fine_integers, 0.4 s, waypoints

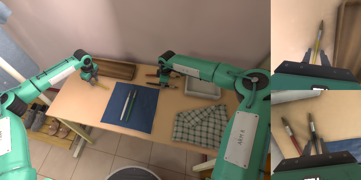R 688 -180 22, 1 -1 -100, -99 16 -1, 31. L 702 252 20, -1 0 -100, 91 -42 0, 32. Base. Camera 173 -84 751, 54 8 -84, 6 -100 -6
68782,-18031,2250,-20320,23955,-125,3059,70162,25165,1982,-26460,-16893,88,3249,0,0,0

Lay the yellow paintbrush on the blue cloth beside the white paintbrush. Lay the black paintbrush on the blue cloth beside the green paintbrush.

68746,-18000,1521,-20253,23984,-140,3059,70098,25147,1273,-26464,-16890,64,3249,-5,12,1
